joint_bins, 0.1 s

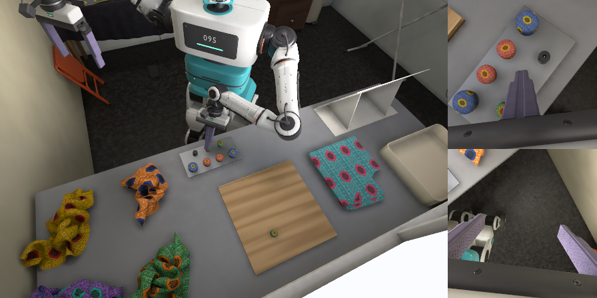R joints -12 131 32 96 -48 98 -155, 383 -356 425, 0 0 -100, 0 -100 0, 128. L joints 68 24 -104 131 -144 94 108, 338 62 50, 42 -1 -91, -2 -100 0, 0. Torso joints 381. Base. Camera 858 283 954, -50 -14 -85, -34 94 5

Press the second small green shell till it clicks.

129 127 128 129 128 128 129 255 133 128 129 132 133 130 130 1 129 128 128 128
